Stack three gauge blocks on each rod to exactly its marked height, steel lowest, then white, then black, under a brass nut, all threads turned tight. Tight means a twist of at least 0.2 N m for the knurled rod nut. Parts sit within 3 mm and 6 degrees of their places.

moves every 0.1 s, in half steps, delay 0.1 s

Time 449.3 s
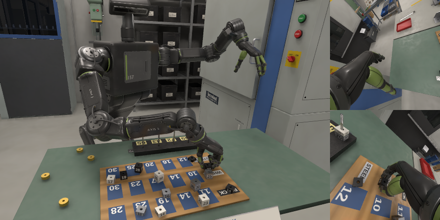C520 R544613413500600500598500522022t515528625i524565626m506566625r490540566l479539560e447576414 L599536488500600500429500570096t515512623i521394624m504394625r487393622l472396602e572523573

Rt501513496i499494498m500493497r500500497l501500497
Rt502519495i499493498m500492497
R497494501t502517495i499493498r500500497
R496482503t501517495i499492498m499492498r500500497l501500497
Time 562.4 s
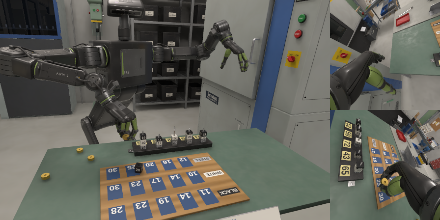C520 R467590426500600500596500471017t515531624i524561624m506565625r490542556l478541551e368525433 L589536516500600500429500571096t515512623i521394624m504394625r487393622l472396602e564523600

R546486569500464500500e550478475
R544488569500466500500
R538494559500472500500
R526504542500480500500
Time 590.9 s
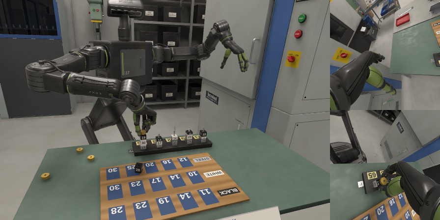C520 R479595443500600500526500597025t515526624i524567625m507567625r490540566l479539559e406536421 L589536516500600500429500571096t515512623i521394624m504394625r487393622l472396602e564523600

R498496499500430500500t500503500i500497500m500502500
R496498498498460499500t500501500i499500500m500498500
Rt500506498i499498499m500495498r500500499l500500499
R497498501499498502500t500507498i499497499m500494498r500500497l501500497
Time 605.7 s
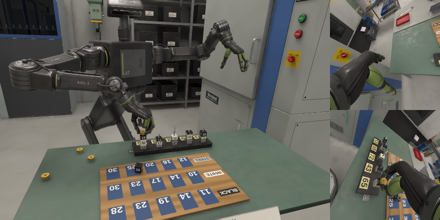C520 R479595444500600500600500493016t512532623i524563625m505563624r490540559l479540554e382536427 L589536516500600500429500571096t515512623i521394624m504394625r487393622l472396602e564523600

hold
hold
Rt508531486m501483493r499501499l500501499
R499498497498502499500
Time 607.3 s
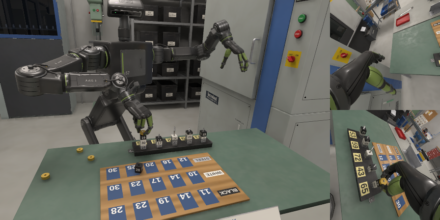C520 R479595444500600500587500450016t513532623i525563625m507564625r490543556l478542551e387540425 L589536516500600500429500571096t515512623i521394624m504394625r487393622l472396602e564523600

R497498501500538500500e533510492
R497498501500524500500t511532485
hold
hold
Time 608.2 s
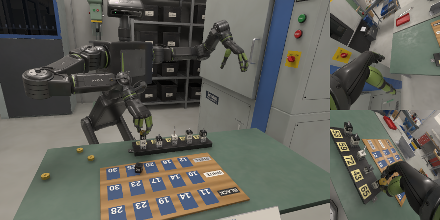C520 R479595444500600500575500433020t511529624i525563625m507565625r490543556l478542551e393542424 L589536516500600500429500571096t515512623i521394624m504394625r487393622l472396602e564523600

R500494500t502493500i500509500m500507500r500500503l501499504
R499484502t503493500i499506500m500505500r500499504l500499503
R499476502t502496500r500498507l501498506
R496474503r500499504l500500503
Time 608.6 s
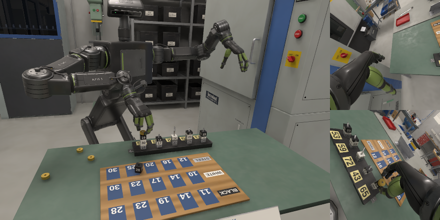C520 R480592444500600500574500433035t514522624i524571625m507571625r490541560l478540554e393541424 L589536516500600500429500571096t515512623i521394624m504394625r487393622l472396602e564523600

R497476501t501501501i500500501r500501504l500500503
R497484501r500500502l500500502
Rm499500500r500500502
hold
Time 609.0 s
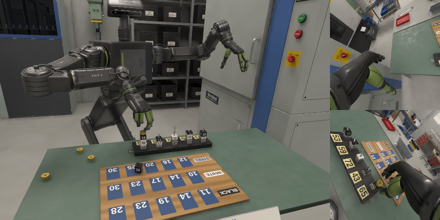C520 R480589444500600500574500433034t515522625i524571626m507572625r490541564l478540558e393539424 L589536516500600500429500571096t515512623i521394624m504394625r487393622l472396602e564523600

Rr500499501l501500501
Rr500499501
R492492498500496500500
R480488495500490500500r500500501l500499501
R460494487500480500500r500500501
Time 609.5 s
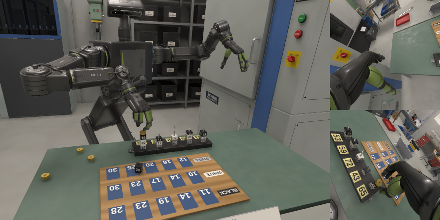C520 R479588444500600500576500435034t515523625i524571626m506572625r490540565l479540559e392539424 L589536516500600500429500571096t515512623i521394624m504394625r487393622l472396602e564523600

R438508481500472500500
R426520477500468500500
R425528476500468500500
R427532476500468500500
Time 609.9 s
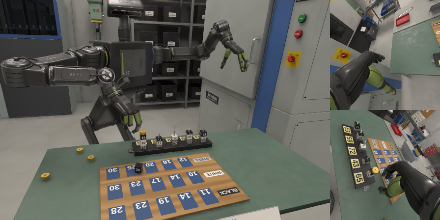C520 R465591439500600500588500452034t515523625i524571626m506572625r490540566l478539560e373534431 L589536516500600500429500571096t515512623i521394624m504394625r487393622l472396602e564523600

R429532476502466501500
R430532479502466501500
R430534479500466500500
R431536477500466500500
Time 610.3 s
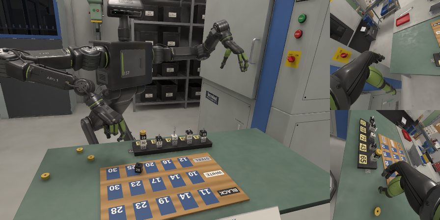C520 R450598434499600501597501475034t515523625i524571626m506572625r490540566l478539560e356528443 L589536516500600500429500571096t515512623i521394624m504394625r487393622l472396602e564523600

R431536477500466500500
R433534478500466500500e480490523
R438532481498468499500
R453524486499474497500
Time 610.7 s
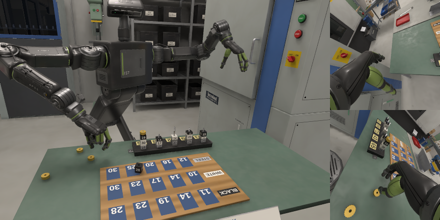C520 R435606429500600500600500499034t515523625i524571626m506572625r490540566l478539560e349523450 L589536516500600500429500571096t515512623i521394624m504394625r487393622l472396602e564523600

R469516491500482500500
hold
R497500501
R499498502500498500500
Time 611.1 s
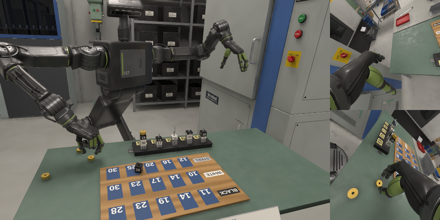C520 R429609427500600500600500509034t515523625i524571626m506572625r490540566l478539560e348523451 L589536516500600500429500571096t515512623i521394624m504394625r487393622l472396602e564523600

hold
hold
R501508503
R501518503
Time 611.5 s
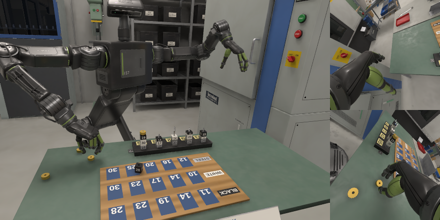C520 R429609427500600500600500510034t515523625i524571626m506572625r490540566l478539560e348523451 L589536516500600500429500571096t515512623i521394624m504394625r487393622l472396602e564523600

R499524502
R499524502t500506500i500494500m500495501
R499522502m500490501
R502516501t500506500i500494500m500495500
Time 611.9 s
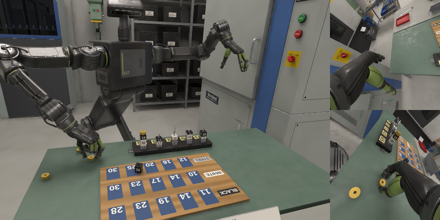C520 R429615428500600500600500510029t515525625i524569626m506569626r490540566l478539560e349524449 L589536516500600500429500571096t515512623i521394624m504394625r487393622l472396602e564523600

R501510503t500506500i500494500m500494500
R499502502t500505499i499497499m500498499
Rt501509497i499496498m500495498r500500497l501501498
Rt501513496i499495498m500494497
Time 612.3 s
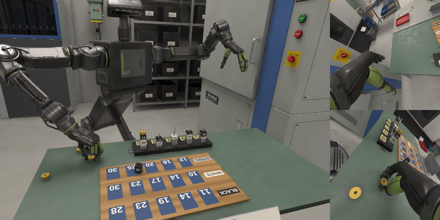C520 R429617428500600500600500510020t515529625i524564626m506564626r490540566l478539560e350525448 L589536516500600500429500571096t515512623i521394624m504394625r487393622l472396602e564523600

Rt501511496r500500497l501501497
Rt501513496i499494498m500494497r500500497l501500497
R500496500t501513496i499493498m500493497r500500497
R502482501t501514496i499492498m500492497r500500497l500500498
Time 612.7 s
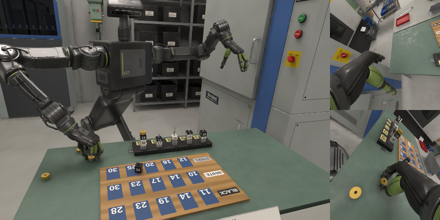C520 R429617428500600500600500510018t515530624i524563625m506563625r490540562l479540556e350525448 L589536516500600500429500571096t515512623i521394624m504394625r487393622l472396602e564523600

R505466503500498500500t501515496r500500497l500500498
R524446510500488500500l500500498
R548430517500476500500t501516495r500501497l500501498
R566430524500468500500l500501498
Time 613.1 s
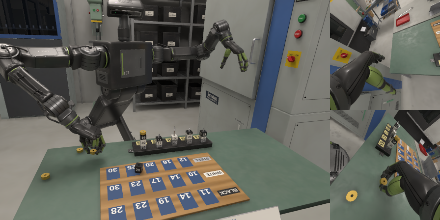C520 R433608429500600500599500516018t515530624i524563625m506563625r490540559l479540553e349524449 L589536516500600500429500571096t515512623i521394624m504394625r487393622l472396602e564523600

R578440527500466500500t501517495i498492498m499491497
R586450529500464500500r499501499l500501499
R590454531500464500500i498491497l500501499
R591460529500464500500r500501499
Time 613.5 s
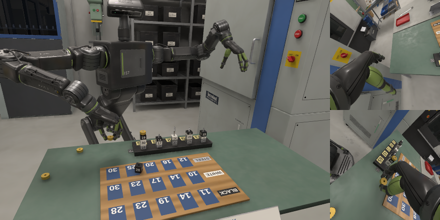C520 R450596434500600500591500541017t515531624i524563626m505563625r490541557l478541552e358528441 L589536516500600500429500571096t515512623i521394624m504394625r487393622l472396602e564523600

R592464530500464500500t500516495i499492497r500501499
R593468532500466500500e605516445
R593474532500466500500t500515495m501493497r500501499
R595480533498464499500
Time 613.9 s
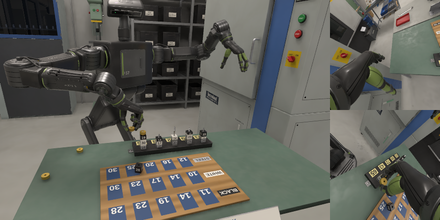C520 R471589441500600500577500564017t515530624i524563625m505563625r490542556l478542551e377534428 L589536516500600500429500571096t515512623i521394624m504394625r487393622l472396602e564523600

R595488533499466497500t501516495m500492497
R590504531501468498500
R578518527500468500500
R551526518500476500500
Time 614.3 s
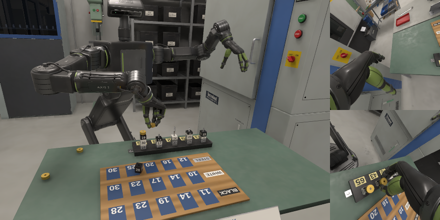C520 R491589447500600500558500582017t515530624i524563625m506563625r490543556l478542551e403537422 L589536516500600500429500571096t515512623i521394624m504394625r487393622l472396602e564523600

R522528509500486500500e535510501
R504516502499494497500t502517495m500491496
R497502501499498497500
hold
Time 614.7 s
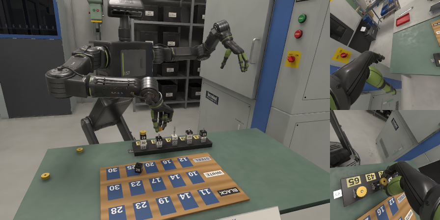C520 R497594449500600500549500587017t515530624i524563625m506563625r490543556l478542551e414540422 L589536516500600500429500571096t515512623i521394624m504394625r487393622l472396602e564523600

hold
R500508496
R499516493
R498516495
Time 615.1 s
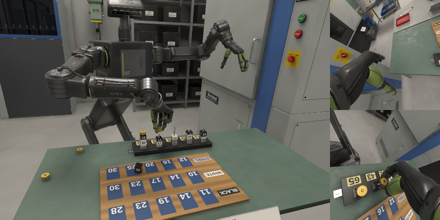C520 R497595448500600500549500587017t515530624i524563625m506563625r490543556l478542551e413541422 L589536516500600500429500571096t515512623i521394624m504394625r487393622l472396602e564523600

R498512499
R497510501
R497510501
hold
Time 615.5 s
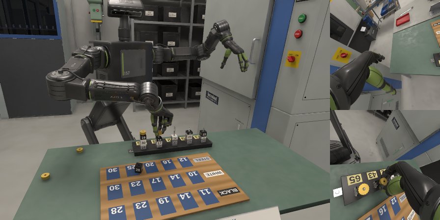C520 R496598448500600500549500587017t515530624i524563625m506563625r490543556l478542551e414542422 L589536516500600500429500571096t515512623i521394624m504394625r487393622l472396602e564523600

hold
hold
R500502500
R500506500
R497506501
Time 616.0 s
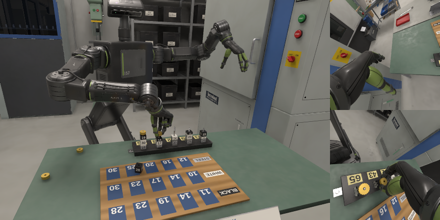C520 R497599448500600500549500587017t515530624i524563625m506563625r490543556l478542551e414543422 L589536516500600500429500571096t515512623i521394624m504394625r487393622l472396602e564523600

R497506501500504500500t500516495i499493498m500493497
R498502499500520500500t500514496i499494499m500494498
R498500499500542500500t499512497i499495499m500495499
R498500499500562500500t499510497
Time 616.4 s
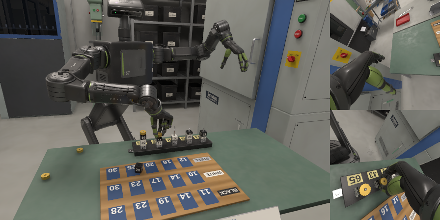C520 R496600448500600500555500584018t515530624i524563625m506563625r490543556l478542551e412543422 L589536516500600500429500571096t515512623i521394624m504394625r487393622l472396602e564523600

R498500499500576500500t500509498i499496499m500496499e456480499
R498502499500580500500t500508498i499497499
R498502499498578499500t500506498m500497498e470500503
R498502499498574499500t500506499i499498500m500497499r500500501l500500501
